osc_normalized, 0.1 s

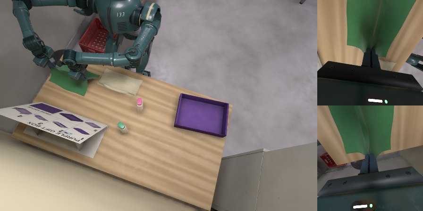R 474 -248 890, -1 1 -100, 100 -5 -1, 2. L 483 -45 888, 0 -1 -100, -100 3 0, 2. Base. Camera 859 491 1883, -34 -6 -94, -32 94 5

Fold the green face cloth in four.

[0.028, 0.001, 0.059, 0.000, 0.001, 0.007, 1.00, 0.023, 0.001, 0.055, 0.000, 0.000, 0.000, 0.98, 0.000, 0.000, 0.000]
